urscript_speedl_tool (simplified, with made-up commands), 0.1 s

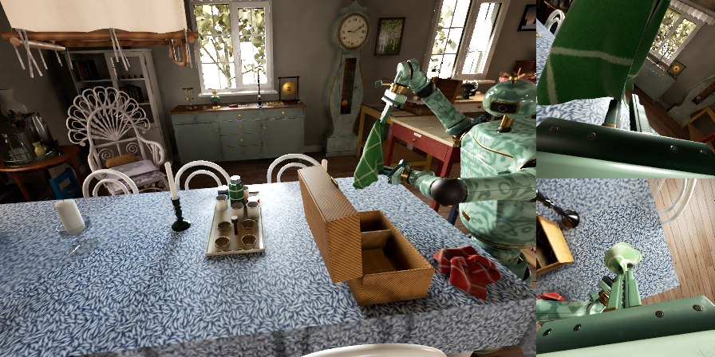R 499 277 1113, -28 96 8, 2 -8 100, 2. L 525 518 1120, -58 9 81, 76 -31 58, 14. Base. Camera 683, -1 44 90, 100 3 0

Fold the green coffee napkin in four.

right: speedl(in_tool([0.000, 0.000, 0.000, 0.00, 0.00, 0.00]), a=5)
right: rq_move(255)
left: speedl(in_tool([0.000, 0.000, 0.000, 0.00, 0.00, 0.00]), a=5)
left: rq_move(235)
set_base([0.000, 0.000, 0.00])
